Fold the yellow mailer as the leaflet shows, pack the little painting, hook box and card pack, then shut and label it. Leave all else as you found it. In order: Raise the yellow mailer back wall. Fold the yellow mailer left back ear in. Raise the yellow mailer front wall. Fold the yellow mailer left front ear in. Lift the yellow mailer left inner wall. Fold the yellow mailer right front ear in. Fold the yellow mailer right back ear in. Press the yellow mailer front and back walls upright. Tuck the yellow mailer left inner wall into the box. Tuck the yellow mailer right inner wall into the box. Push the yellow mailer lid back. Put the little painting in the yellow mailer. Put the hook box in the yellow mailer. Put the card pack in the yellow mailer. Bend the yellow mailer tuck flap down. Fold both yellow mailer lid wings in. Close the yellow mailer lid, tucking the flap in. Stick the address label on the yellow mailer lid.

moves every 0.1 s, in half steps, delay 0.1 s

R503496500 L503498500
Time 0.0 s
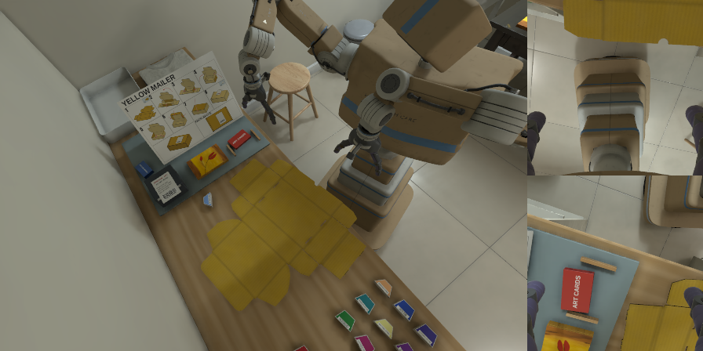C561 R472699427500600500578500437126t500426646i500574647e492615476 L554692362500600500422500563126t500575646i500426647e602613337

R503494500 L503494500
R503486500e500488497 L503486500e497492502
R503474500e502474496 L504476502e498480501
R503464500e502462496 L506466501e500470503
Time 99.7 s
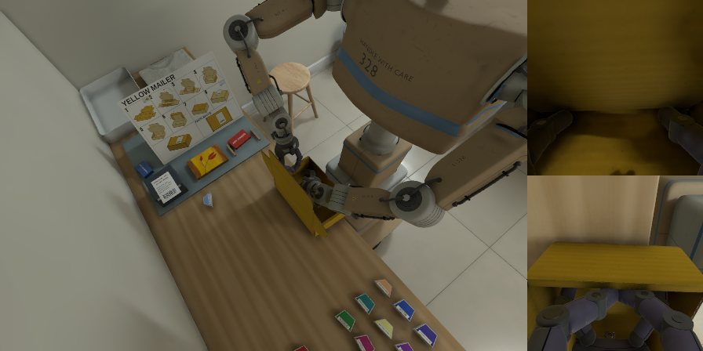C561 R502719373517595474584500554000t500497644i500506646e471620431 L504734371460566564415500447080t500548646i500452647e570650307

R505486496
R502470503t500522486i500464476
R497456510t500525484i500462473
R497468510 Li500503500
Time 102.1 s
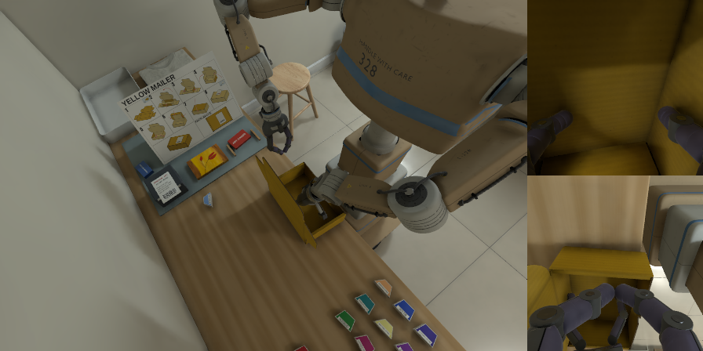C561 R494699382516595475584500554000t500491646i500507647e467606445 L503730344466591522418482445080t500549647i500452647e562632301

Rt500512493i500479488 L482490484501498502500
Rt500521486i500466476 L508456491
Rt500516491i500474484 L528418491e508440448
Rt500509495i500484491 L537402479e516428439
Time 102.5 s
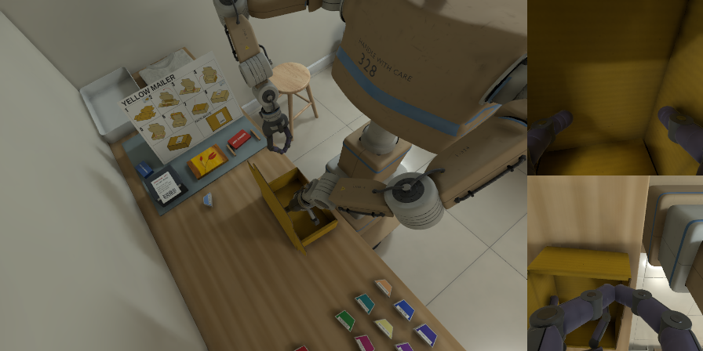C561 R494699382517595475584500554000t500494644i500504645e467606445 L498726340465591522419483444080t500549647i500452647e562630300

Rt500502499i500494497 L543404464
Rt500497501i500499500 L553416451
Ri500501500 L558434444
L540460464
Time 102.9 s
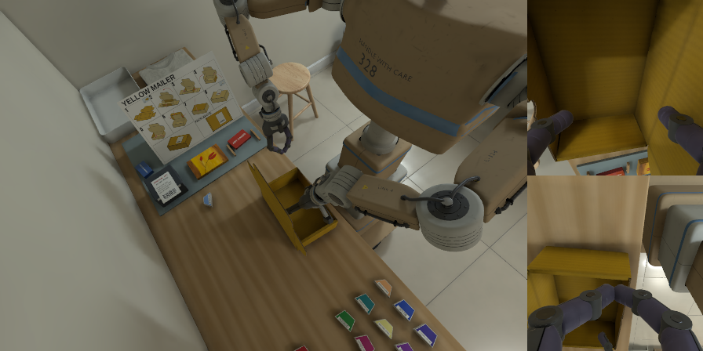C561 R494699382517595475584500554000t500492644i500505645e467606445 L507707333465591521419482444080t500549647i500452647e568615286

Ri500499499 L517484486
Rt500510495i500485492
Rt500519488i500472481
Rt500521486i500469478
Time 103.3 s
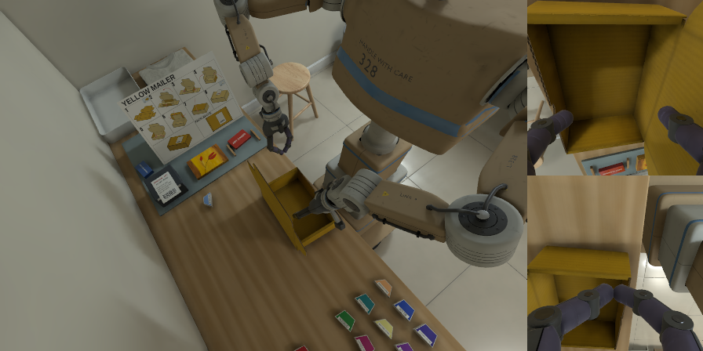C561 R494699382516595475584500554000t500491644i500505645e467606445 L512702328465591522419482444080t500549647i500452647e573612281

Rt500514491i500478486
R504498499t500507496i500487493
Rt500500499i500497499
Rt500496501i500503501
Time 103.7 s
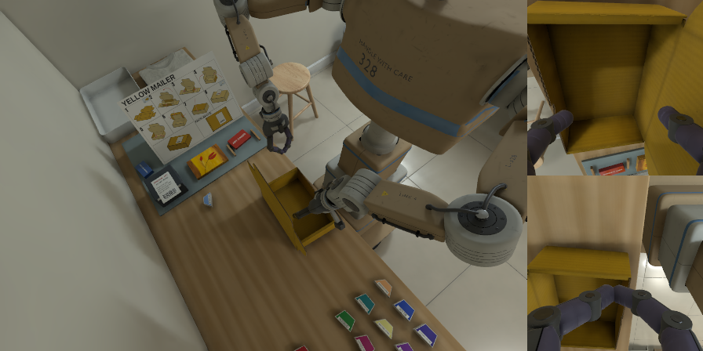C561 R494699382516595475584500554000t500492643i500503644e467606444 L512702328465591522419483444080t500549647i500452647e573612281

R503496500
Ri500503501
Rt500504499i500494498
Rt500516493i500479488
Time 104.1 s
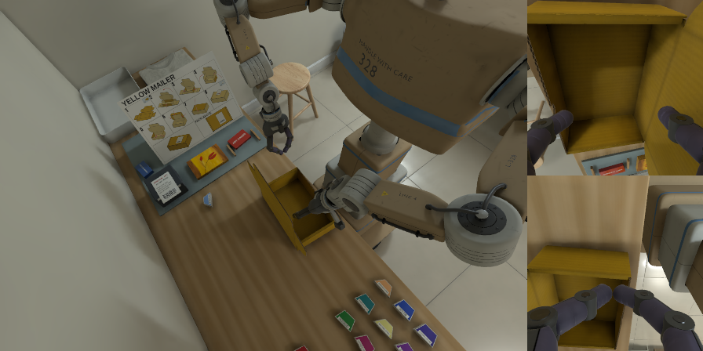C561 R495699382516595475584500554001t500489644i500506645e467606444 L512702328465591522419483444080t500549647i500452647e573612281

Rt500525486i500467476
Rt500520489i500472480
Rt500513493i500480487
Rt500506497i500489494
Rt500499500i500498500
Rt500496501i500503501
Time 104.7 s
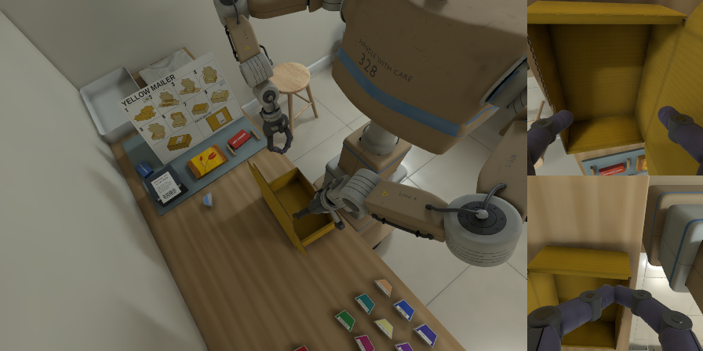C561 R495699382516595475584500554000t500492643i500504644e467606444 L512702328465591522419483444080t500549647i500452647e573612281

Rt500496501
hold
Rt500505498i500492497
Rt500517492i500477487
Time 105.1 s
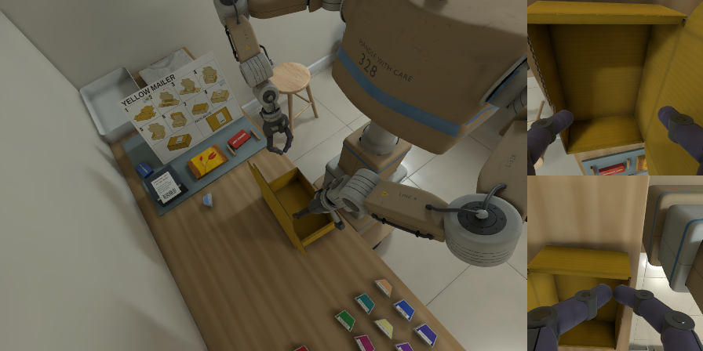C561 R495699382516595475584500554001t500489644i500506645e467606444 L512702328465591522419483444080t500549647i500452647e573612281

Rt500526485i500466475
Rt500521488i500472480
Rt500513493i500480488
Rt500506497i500489494
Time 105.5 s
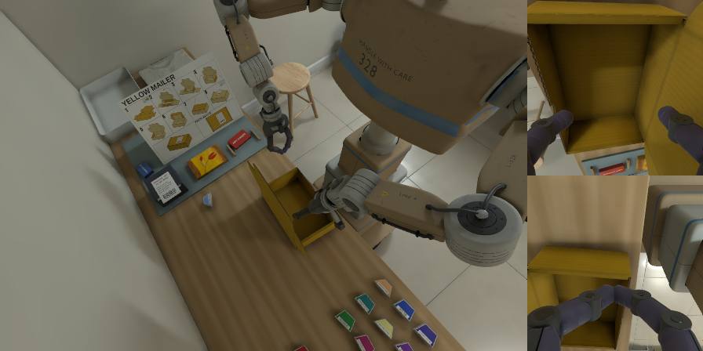C561 R495699382516595475584500554000t500492643i500503644e467606444 L512702328465591522419483444080t500549647i500452647e573612281

Rt500499500i500499500
Rt500496501i500504502
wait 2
Rt500511495i500485491
Rt500521489i500471480
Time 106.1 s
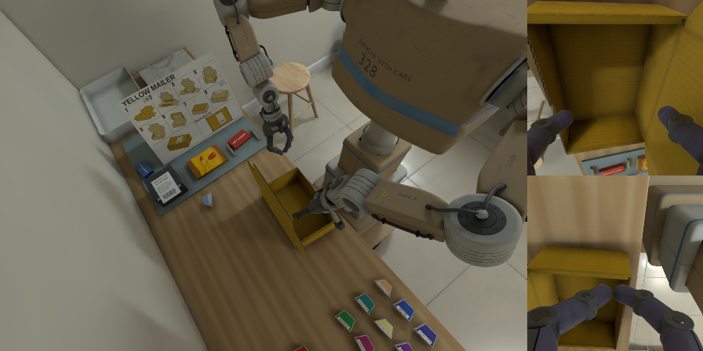C561 R495699382516595475584500554001t500489644i500506646e467606444 L512702328465591522419483444080t500549647i500452647e573612281

Rt500524486i500467475
Rt500521487i500470477
Rt500514492i500477485
Rt500508495i500486491
Rt500501499i500495498
Rt500495501i500505502
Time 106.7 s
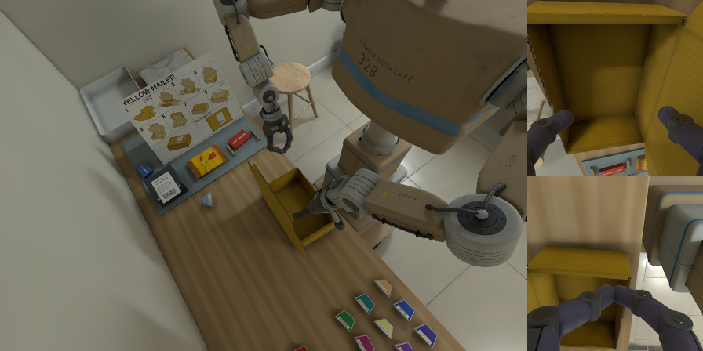C561 R495699382516595475584500554000t500492642i500504643e467606444 L512702328465591522419483444080t500549647i500452647e573612281

Rt500495501
Rt500496501
Rt500505499i500493497
Rt500517493i500477487
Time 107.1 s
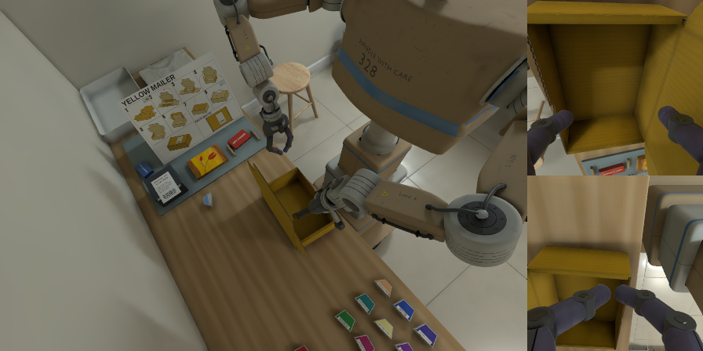C561 R495699382516595475584500554003t500487643i500507645e467606444 L512702328465591522419483444080t500549647i500452647e573612281

Rt500526486i500465475
Rt500520489i500473481
Rt500512493i500481488
Rt500505497i500490494
Rt500498500i500499500
Rt500495501i500504502
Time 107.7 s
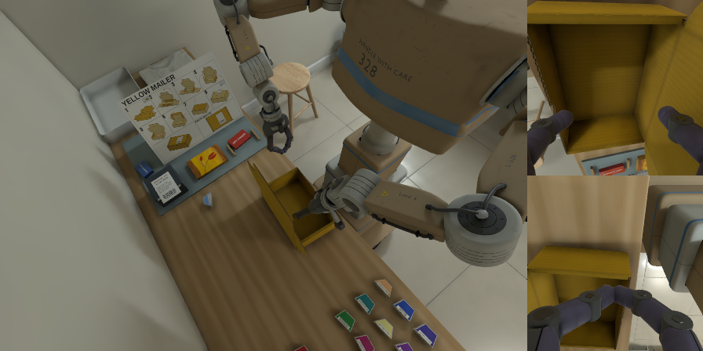C561 R495699382516595475584500554000t500493642i500503643e467606444 L512702328465591522419483444080t500549647i500452647e573612281

Ri500504502
Rt500498501
Rt500511496i500485492
Rt500522489i500471480
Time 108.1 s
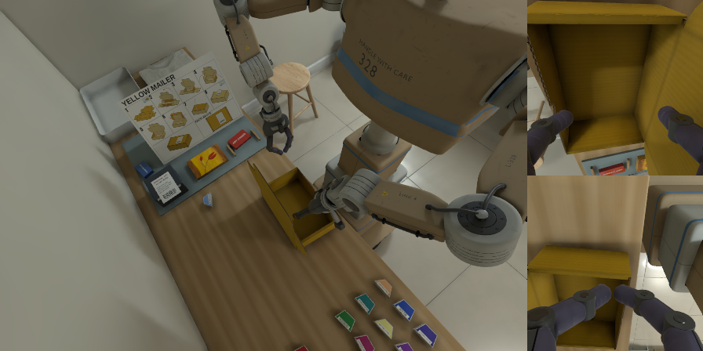C561 R495699382516595475584500554002t500488643i500507645e467606444 L512702328465591522419483444080t500549647i500452647e573612281

Rt500525486i500466475
Rt500516492i500476485
Rt500509496i500485492
Rt500502499i500494498 B500501502
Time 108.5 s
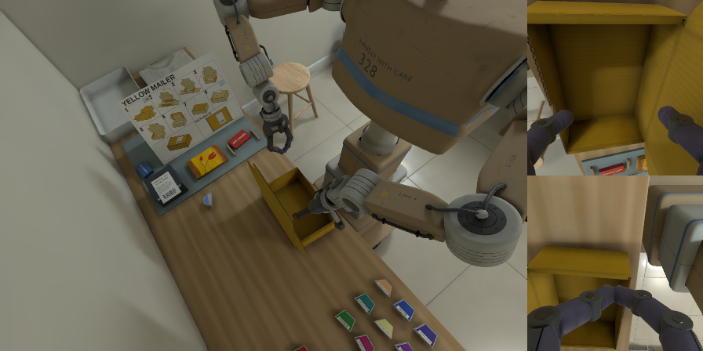C561 R495699382516595475584500554000t500493642i500503643e467606444 L512702328465591522419483444080t500549647i500452647e573612281

Rt500496501i500503502 B501504513
Rt500496501i500503502 L503498500 B502509531
Rt500497501i500503501 B502514547
Rt500506498i500491496 B502517557
